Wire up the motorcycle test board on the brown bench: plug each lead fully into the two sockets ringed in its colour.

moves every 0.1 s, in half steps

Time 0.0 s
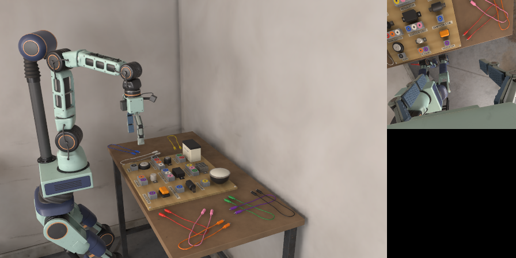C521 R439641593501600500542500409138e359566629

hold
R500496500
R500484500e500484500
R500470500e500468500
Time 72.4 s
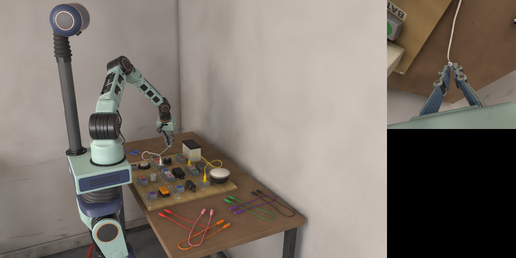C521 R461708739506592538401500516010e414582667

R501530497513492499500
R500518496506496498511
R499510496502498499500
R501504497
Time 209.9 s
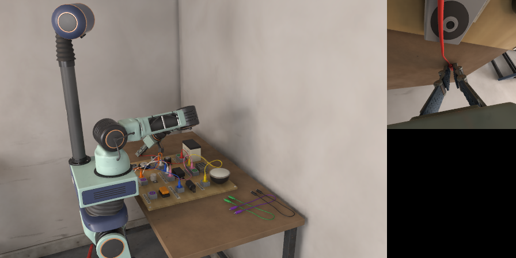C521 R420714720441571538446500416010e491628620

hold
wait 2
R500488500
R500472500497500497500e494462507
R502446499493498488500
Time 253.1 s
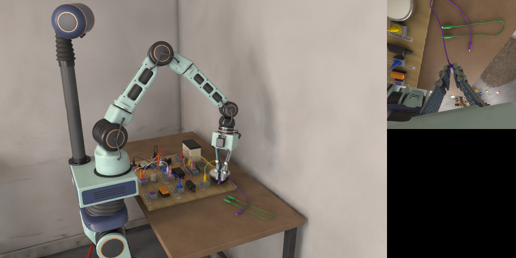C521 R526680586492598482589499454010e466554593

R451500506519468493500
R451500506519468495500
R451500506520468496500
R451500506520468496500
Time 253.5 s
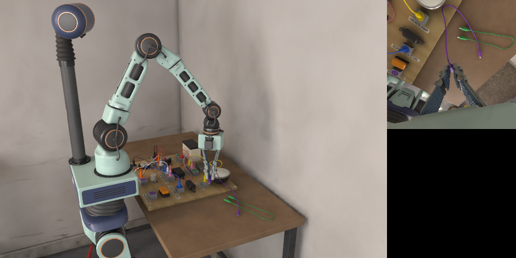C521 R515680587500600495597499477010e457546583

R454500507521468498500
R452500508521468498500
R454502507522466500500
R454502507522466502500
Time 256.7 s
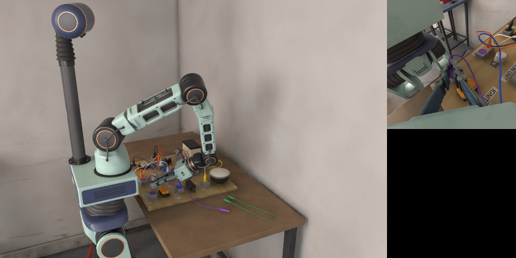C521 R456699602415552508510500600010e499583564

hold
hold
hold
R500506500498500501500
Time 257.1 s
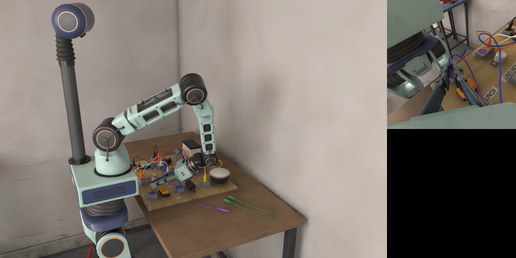C521 R456699602415552508510500600010e499583564

R500510500
R500512500
R500512500
R500512500
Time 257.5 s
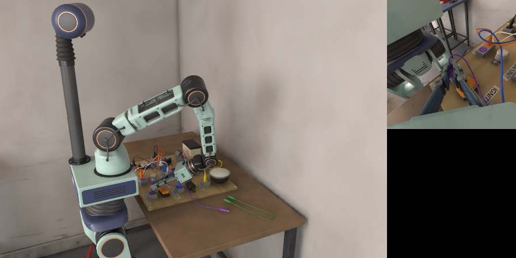C521 R456702602415552508510501600010e500585565

R500514500
R500516500
R500520500
R500522500
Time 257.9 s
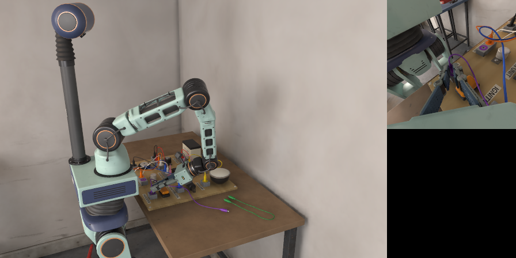C521 R456704602414550508510500600010e502588565

R503522501
R504522500
hold
hold
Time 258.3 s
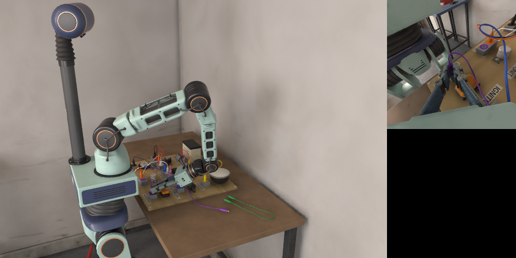C521 R455706602413549508509500600011e503590565

hold
R503516501
R503520501
hold
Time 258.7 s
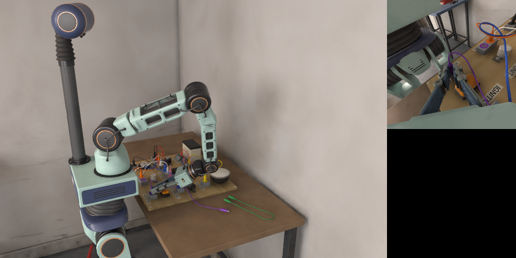C521 R456706602413549508509501600011e503591565

hold
hold
hold
R503516501
R503518501
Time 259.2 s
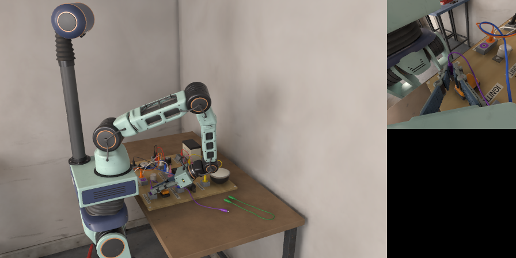C521 R456707602413549508509501600011e503591565

hold
hold
R502506499
R500498500
R500496500
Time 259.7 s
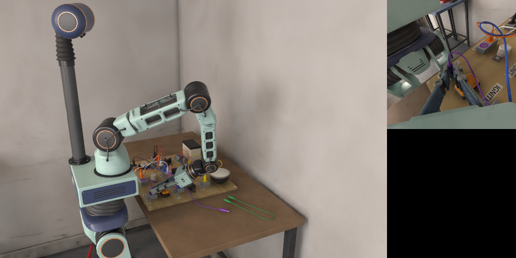C521 R456707602414551508510500600010e502590565

hold
hold
R500498500501500502511
hold
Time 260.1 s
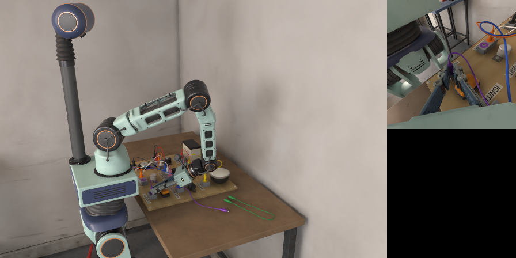C521 R455706602415552508509500600014e502589565

hold
hold
R502498499
R506494500
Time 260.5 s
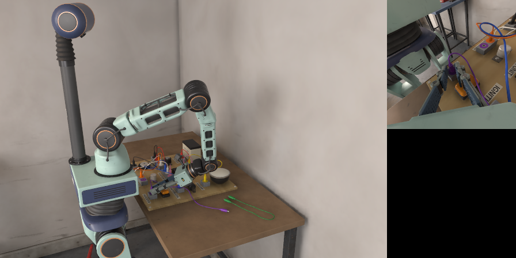C521 R456706602415551508510500600022e502589565

R513478499
R519454499
R521434498498500494500
R520422496497502486500
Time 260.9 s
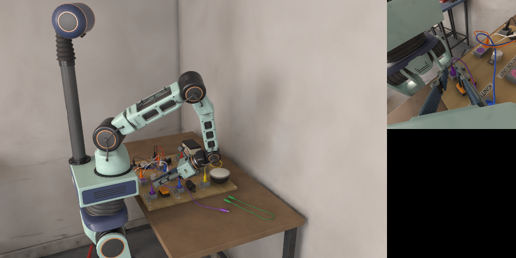C521 R460695602416554508510501600022e498581564

R521426494498504477506e429398493
R526442490497506469500e417400496
R538462487495506465500
R553480482494508464500
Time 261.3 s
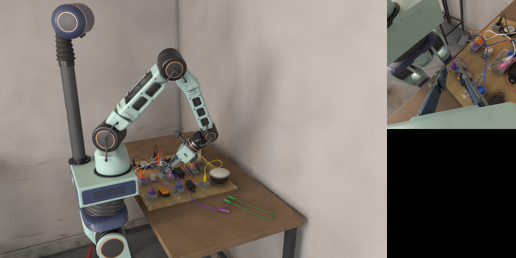C521 R467683599432573509515501599028e481560562

R562490478494508464500
R564494477494506464500
R564496477494506464500
R566496476493506464500
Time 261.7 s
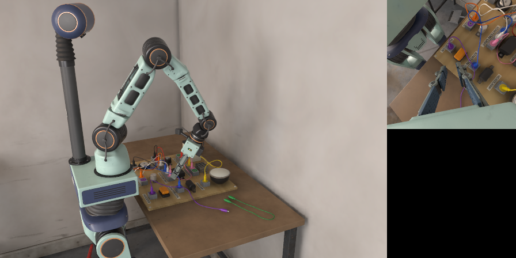C521 R481682594456589509520500598028e468550562

R564496477493506464500
R565498479492506462500
R564498477491508461500
R562496478490508463500
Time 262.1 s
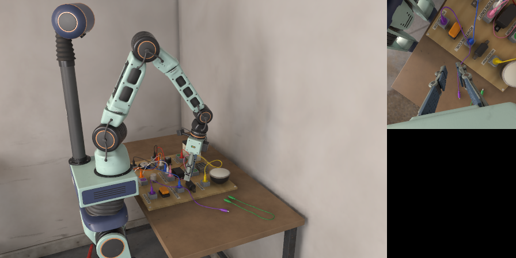C521 R495681589483598505526500597028e458544564

R562498478490506463500
R563500480490506463500
R565498479488508464500
R562500478488508464500
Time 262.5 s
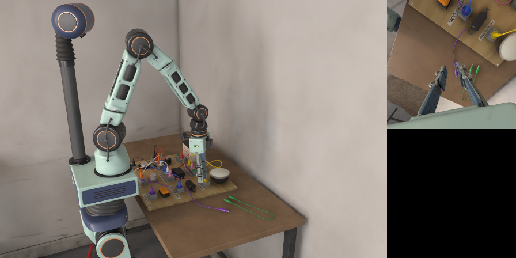C521 R509680584509599497531500595028e452542567

R562508478488506464500
R559520481487506466500
R550526485488506470500
R531524492492504479500
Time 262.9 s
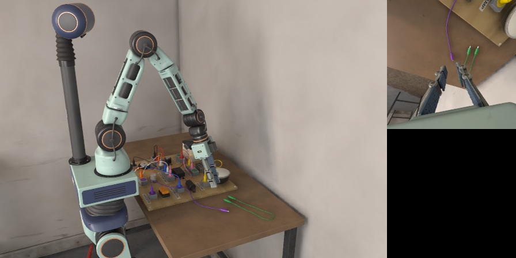C521 R520684581530595489535500594028e454543576

R515520494495502487500
R510520494496502489500
R509522496496502491500
R509522496495502491500
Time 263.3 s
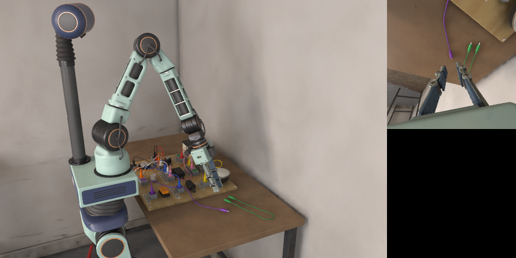C521 R523690580538591486536499593028e455547592

R511520496495502491500
R512514498496502489500e474560626
R513522495495504487500e468588643
R516532496493504481500e462622656
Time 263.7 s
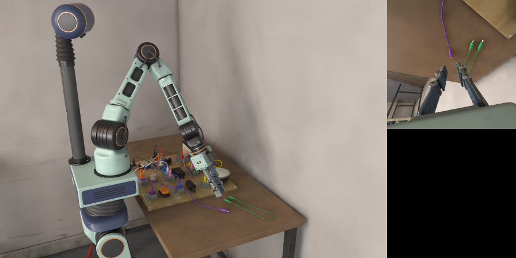C521 R525695579545588482538500593028e451561619

R517540500489504476500e461640642
R514544497488504475500e454650623
R505546496487506473500e439660603
R499540498491504476500
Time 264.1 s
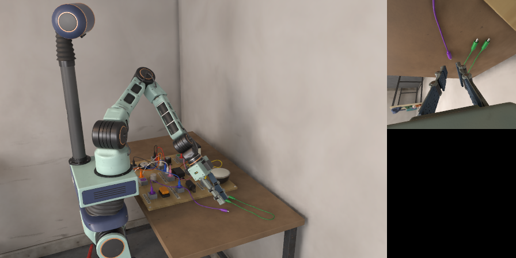C521 R528704579560576473541500591028e441592646

R497528499494502485500
R497516497497502493500
hold
hold
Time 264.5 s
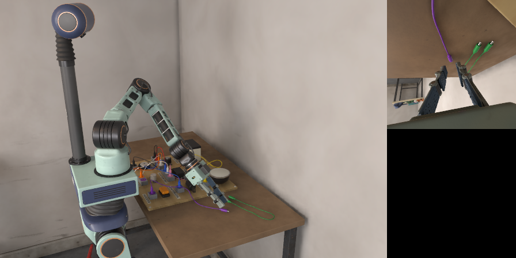C521 R527707579563572471542499591028e435606652

hold
hold
R501508502498500501494
R501516502
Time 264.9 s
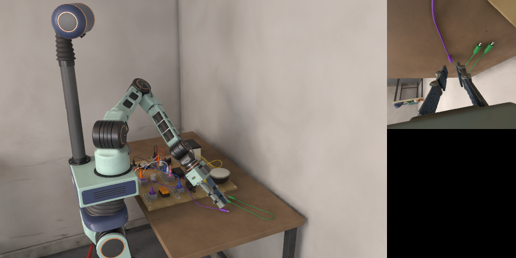C521 R527708579563572471542500591022e435606652

R499522503499498498500
R499524503
R501522502
R501518502
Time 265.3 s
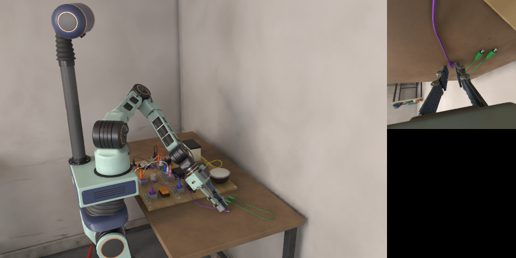C521 R528713580564571471541500591022e434613653

R500512500
R498508501
hold
hold
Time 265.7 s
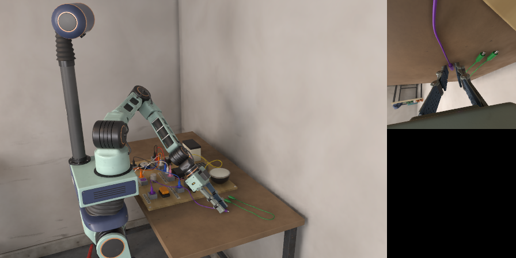C521 R527714580564571471541499591022e434615654

R500502500498500501478
hold
hold
hold
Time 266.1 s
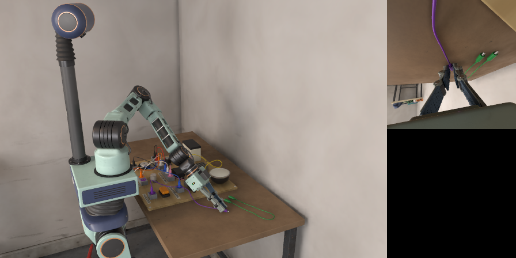C521 R527714580564571471541500591011e434615654

hold
hold
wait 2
R500490500
R500472500501500502500
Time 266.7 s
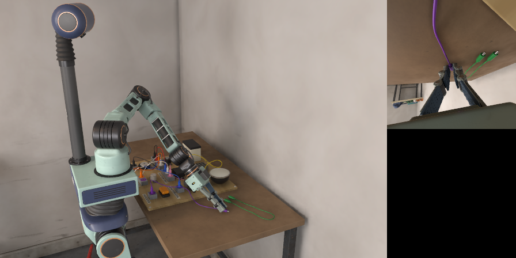C521 R527713580564571471541500591010e433614653

R497448503506500510500
R493428505509500518500
R484428508510498520500e528332429
R475434514507498519500e511344412
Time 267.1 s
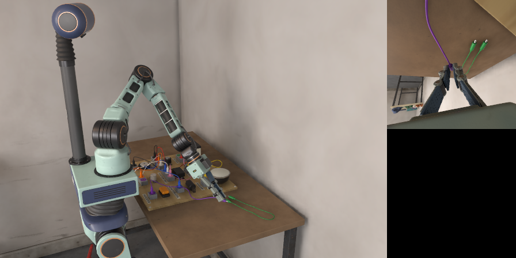C521 R525700581556579475540500592010e439586643

R469440519507500519500
R464448523507500519500
R458452525507500519500
R453456529507500519500
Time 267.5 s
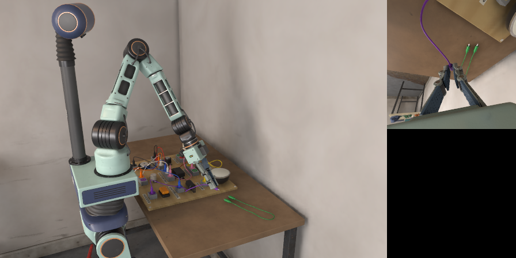C521 R517688585545587480540500592010e440554615

R450460532510500520500
R445466536511498522500
R438476539512498525500
R428490545512500530500
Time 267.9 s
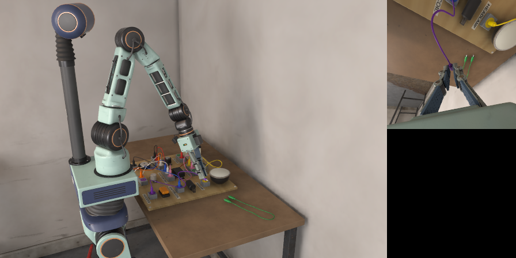C521 R506680592532594486539500592010e440540585

R425500549512500530500
R425504551513498529500
R425504549514498531500
R423504549514500531500
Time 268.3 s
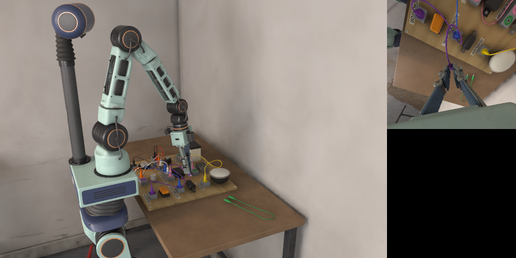C521 R490680602512599495538500592010e439539579

R423504549514500531500
R423504549512500532500
R425506549512500532500
R423506551514500531500
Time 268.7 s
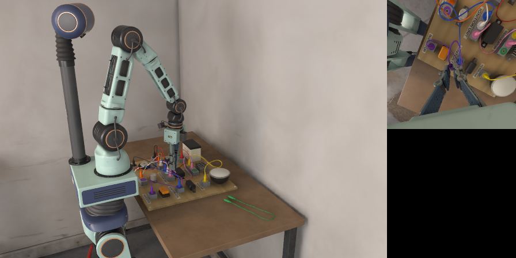C521 R474680612490599503538501593010e440539579

R425504549513500529500
R425504549512500530500
R425506549512500532500
R425506549514500531500
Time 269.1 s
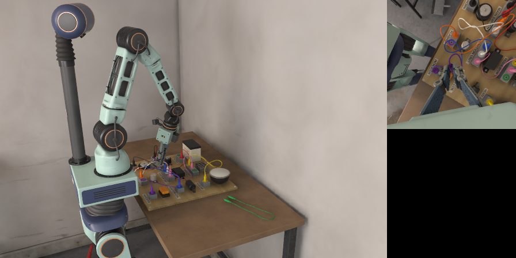C521 R457681623469595511537501593010e445541581

R429512545513500529500e542520526
R436520540512500530500
R450536532512500530500
R464552523512500530500
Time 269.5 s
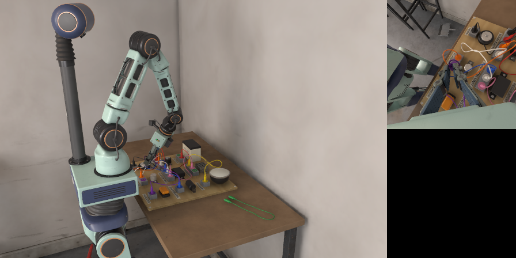C521 R444685631450585519535500593010e457547587

R476558516512500530500
R488554509509500524500
R496540501508500516500e576562496
R500526500505500509500e551542487
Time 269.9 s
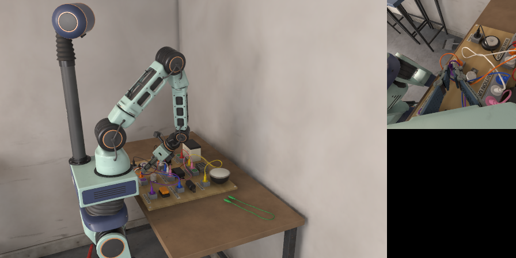C521 R441697633435572524535500594010e479563590

R500514500501500504500e526522490
Re507508497
hold
hold
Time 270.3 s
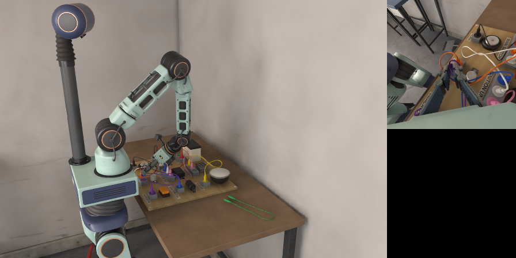C521 R441699633434571525535500594010e482566589

R501506497
R501510497499502498500e510506492
R499512498e515510488
R499512498e515512490
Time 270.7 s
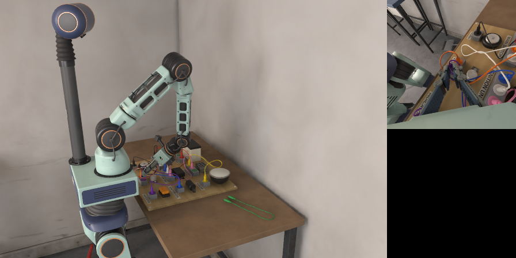C521 R441700633435572525536500593010e484567588

R500512500e516514492
R501512502e516514492
R500516500e518518491
R500520500e519520493
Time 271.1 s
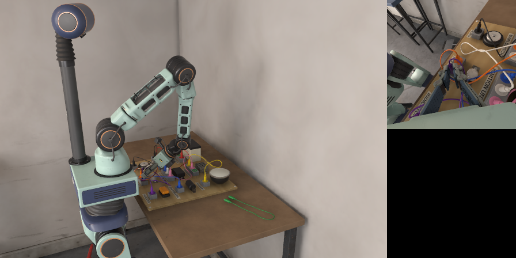C521 R441703633434571525536500593010e488571586

R499520498e519520493
R500520500e517518495
R500516500
R500514500499500496500
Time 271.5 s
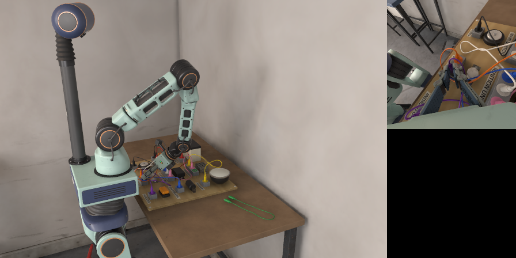C521 R441705633433570525535500593010e491574584

hold
hold
R499506498
R501498497
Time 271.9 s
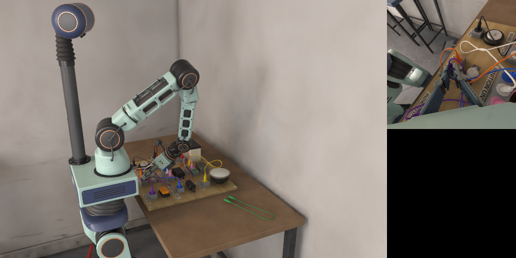C521 R441705633434571525536500593010e491573584

R501496497
hold
hold
R499496498500500500511
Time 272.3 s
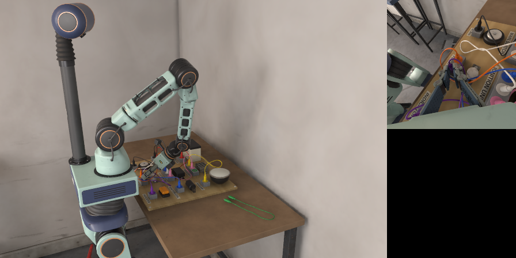C521 R441705633435572525536500593011e490572584

hold
hold
hold
R504498500
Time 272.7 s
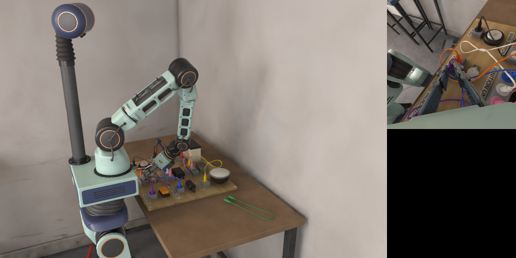C521 R441704632435572525536500593021e490572584

R508494499
R512476498
R518450497
R522430496499504498500
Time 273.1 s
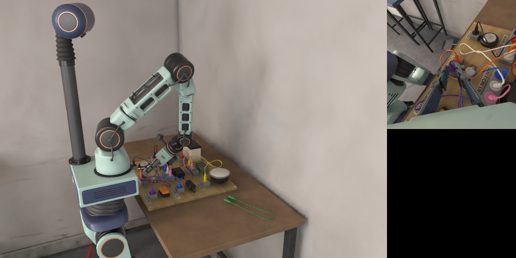C521 R444696632435572525536499593022e486567582

R520422496498512494500
R523430498495520491506
R523452498494528490500
R531472497493534488500
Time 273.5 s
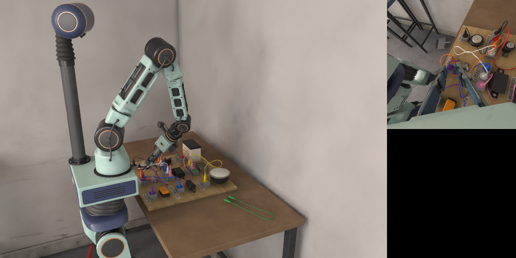C521 R450683631447578533552499585027e470551575

R538488494490536487500e444466488
R543496494489534487500e453474495
R543498496489534489500e460480496
R545498493489534489500
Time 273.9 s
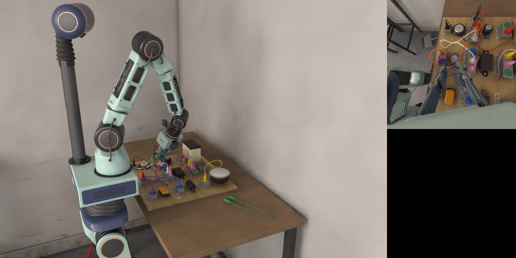C521 R459682630464585539573500569028e459545573

R544498491487534488500
R543498494487534488500
R540500493486534491500
R539500491484534493500
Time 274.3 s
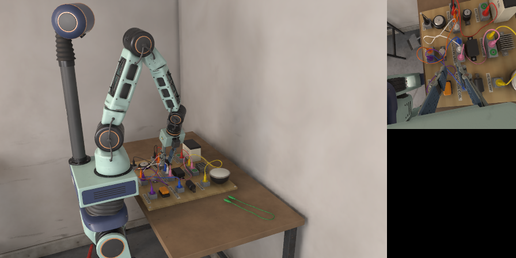C521 R468682628480591537588500548028e451542573

R539498491484534493500
R535498491484534493500
R535498491484534493500
R537500490483534494500
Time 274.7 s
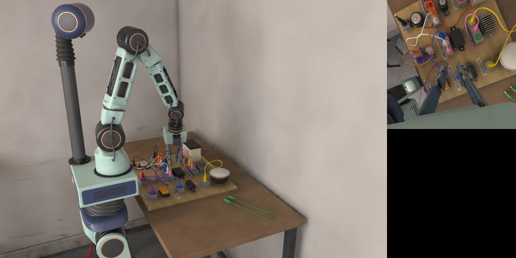C521 R476681626493595529597500524028e445540576

R535500491483534496500
R535498491484536498500
R534498489482536498500
R534500489480536499500
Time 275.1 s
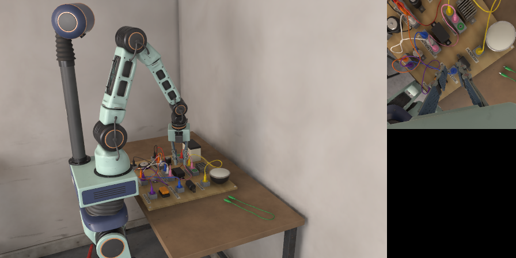C521 R484681624501598518600500497028e443540580

R535500491483534500500
R535500491484534502500
R534500489484536504500
R535500491483536505500
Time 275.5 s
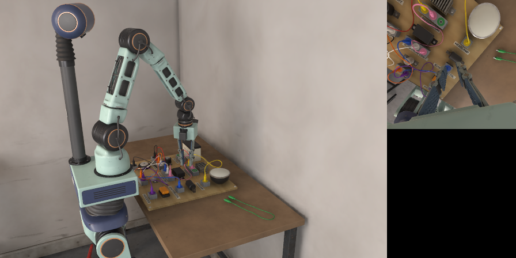C521 R491681622501600505596500471028e445542586

R535500491483534505500
R534500489483534505500
R534500489485536506500
R535500491486536508500
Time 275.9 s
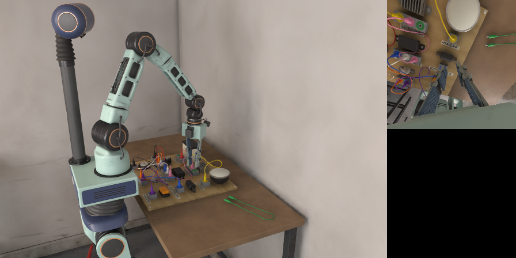C521 R499680619496600493585500447028e450546593

R534500489487534510500
R536500488487534510500
R536500488487534511500
R536500488489534511500
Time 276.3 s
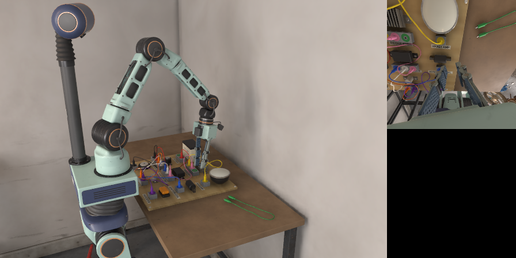C521 R507680617485598486568500427028e458552599

R536500488489534511500
R536500488490534513500
R536502488491534514500
R535502486492534514500
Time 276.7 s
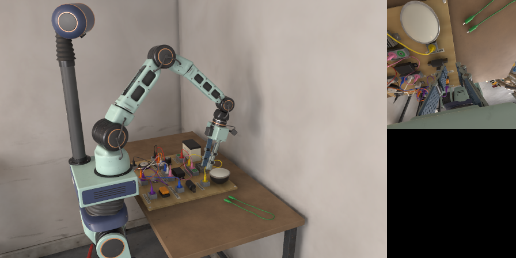C521 R515680614471594485547500412028e468560602

R535500486492534514500
R537500485495534515500
R537502485495534515500
R537502485496534517500
